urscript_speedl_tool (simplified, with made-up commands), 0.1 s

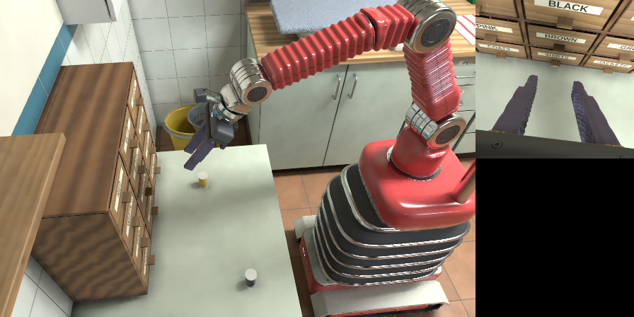R -129 696 637, -57 82 -5, -9 0 100, 48. Camera 963, 0 74 67, 100 1 0

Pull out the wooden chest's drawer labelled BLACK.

speedl(in_tool([0.055, 0.008, 0.121, 0.01, 0.20, 0.01]), a=5)
rq_move(160)
